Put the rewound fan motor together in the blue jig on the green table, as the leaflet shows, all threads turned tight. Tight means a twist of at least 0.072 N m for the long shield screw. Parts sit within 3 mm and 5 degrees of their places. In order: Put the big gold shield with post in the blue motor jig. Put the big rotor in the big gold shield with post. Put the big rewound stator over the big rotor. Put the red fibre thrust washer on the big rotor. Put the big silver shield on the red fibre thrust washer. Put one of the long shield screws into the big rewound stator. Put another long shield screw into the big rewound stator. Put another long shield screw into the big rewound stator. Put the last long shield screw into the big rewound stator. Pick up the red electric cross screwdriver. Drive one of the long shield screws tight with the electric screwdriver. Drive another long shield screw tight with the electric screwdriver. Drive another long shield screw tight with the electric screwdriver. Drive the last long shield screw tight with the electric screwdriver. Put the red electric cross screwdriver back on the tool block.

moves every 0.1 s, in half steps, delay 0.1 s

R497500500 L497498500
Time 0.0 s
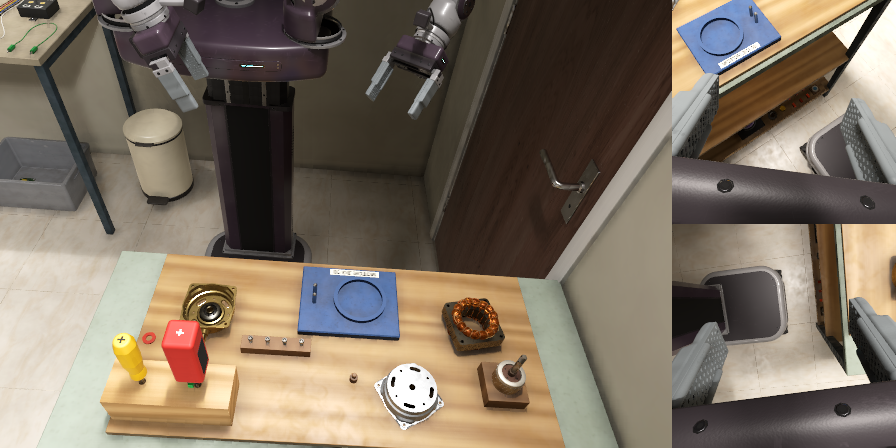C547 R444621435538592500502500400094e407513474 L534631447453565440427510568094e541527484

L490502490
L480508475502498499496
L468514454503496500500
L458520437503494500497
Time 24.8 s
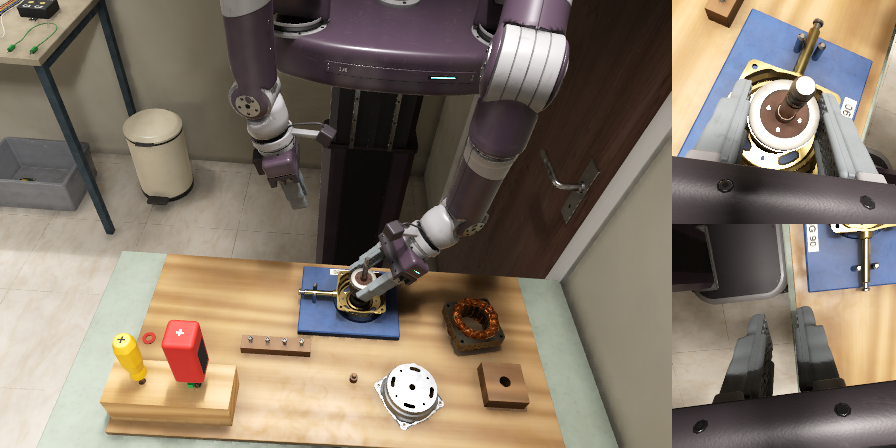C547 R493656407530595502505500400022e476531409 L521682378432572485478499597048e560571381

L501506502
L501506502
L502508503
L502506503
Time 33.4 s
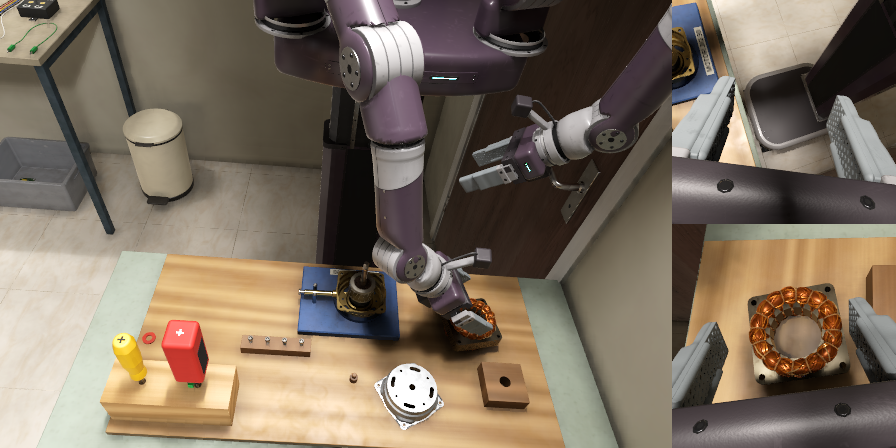C547 R573678367570570513519500402094e518576388 L568638411438571532545499589072e604527391

hold
hold
hold
R504514502
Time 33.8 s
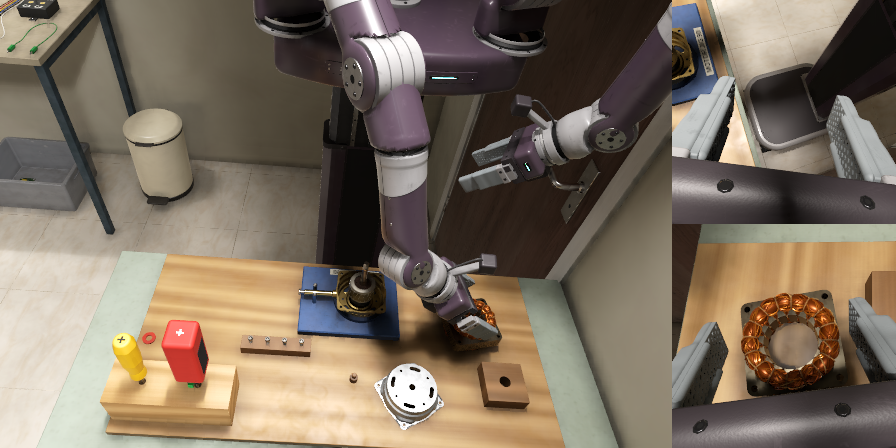C547 R574680366570570513519500402094e519579388 L568638411438571532545499589072e604527391

R507530503
R505538504
R502538503498500501500
R500536503
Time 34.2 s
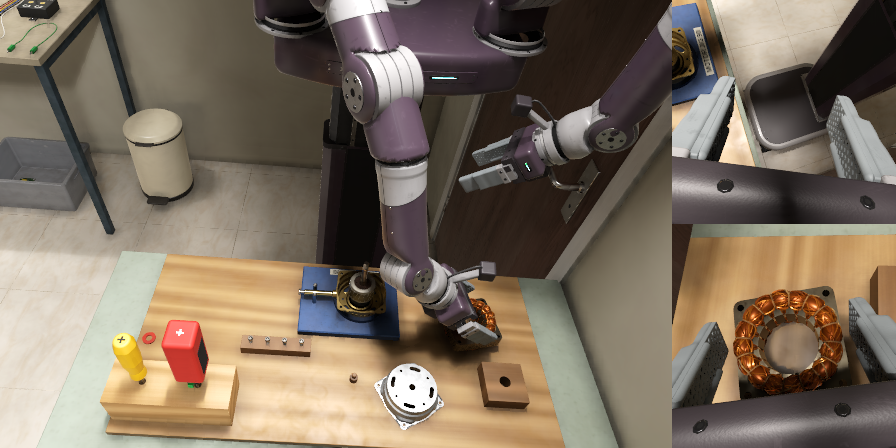C547 R576685366570570513519500402094e519585389 L568638411438571532545499589072e604527391

R498532501
R498518501
hold
hold
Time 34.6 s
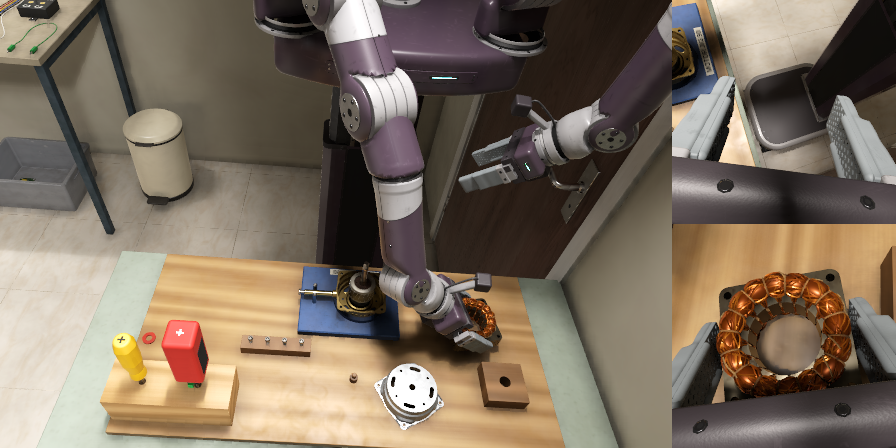C547 R576692366570570513519500402094e519592390 L568638411438571532545499589072e604527391

hold
R498500501500500500490
R498500501500500500490
R497502502500500500490
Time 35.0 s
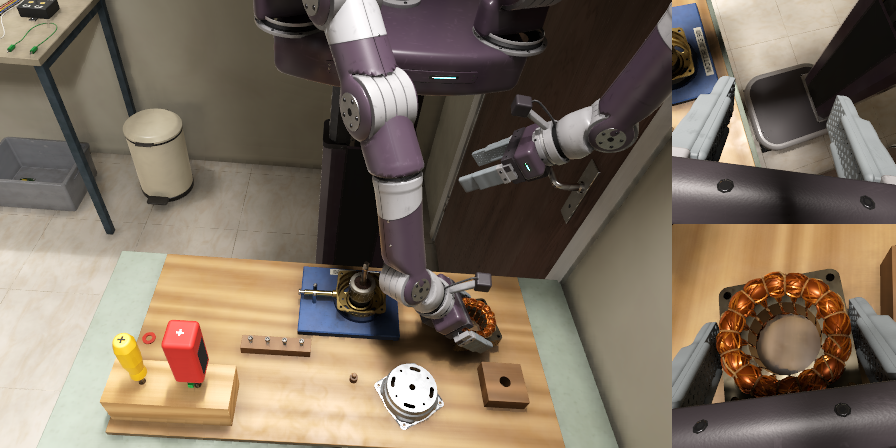C547 R576692366570570513519500402091e519592390 L568638411438571532545499589072e604527391

R498502504500500500490
R498502504500500500490
hold
hold
